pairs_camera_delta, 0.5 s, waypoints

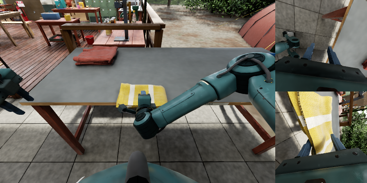R 26 40 535, 0 -29 96, -1 -96 -29, 63. L -398 47 395, 1 61 79, 0 -79 61, 44. Base. Head 0 42. Camera 1193, 0 -74 -67

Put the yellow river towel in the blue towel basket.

R: position x=+0 y=-5 z=-4 rotation rx=-0.4 ry=-0.3 rz=-0.3 | L: position x=+0 y=+0 z=+0 | base forward=+0 left=+0 turn_left=+0.0
